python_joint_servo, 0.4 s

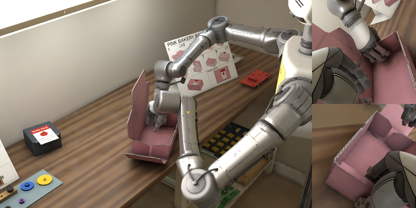R joints 70 52 -83 106 94 -48 -31, 587 -114 31, 0 -13 -99, -4 99 -13, 5, tips 17 41 133, 25 61 134, 7 62 134, -11 61 130. L joints 38 41 -41 127 50 -70 2, 575 72 127, 21 -4 -98, -39 91 -12, 16, tips 16 -35 135, 25 -67 136, 7 -67 135, -11 -67 131. Torso joints 771. Base. Camera 223 1409 1063, 22 -83 -52, -96 -26 2
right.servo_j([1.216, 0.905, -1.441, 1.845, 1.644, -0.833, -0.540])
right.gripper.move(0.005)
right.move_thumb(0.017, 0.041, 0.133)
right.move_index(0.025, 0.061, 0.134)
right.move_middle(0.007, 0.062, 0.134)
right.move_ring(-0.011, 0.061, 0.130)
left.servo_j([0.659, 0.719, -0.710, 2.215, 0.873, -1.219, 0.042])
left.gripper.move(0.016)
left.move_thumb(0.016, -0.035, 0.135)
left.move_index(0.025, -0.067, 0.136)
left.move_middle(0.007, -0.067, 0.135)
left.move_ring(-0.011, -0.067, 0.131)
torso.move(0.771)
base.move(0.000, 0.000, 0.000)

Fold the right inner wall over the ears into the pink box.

right.servo_j([1.216, 0.904, -1.443, 1.843, 1.643, -0.834, -0.539])
right.gripper.move(0.000)
right.move_thumb(0.009, 0.059, 0.125)
right.move_index(0.024, 0.055, 0.132)
right.move_middle(0.006, 0.059, 0.133)
right.move_ring(-0.011, 0.060, 0.130)
left.servo_j([0.518, 0.560, -0.750, 2.337, 0.443, -1.296, 0.351])
left.move_thumb(0.015, -0.034, 0.135)
left.move_index(0.025, -0.066, 0.136)
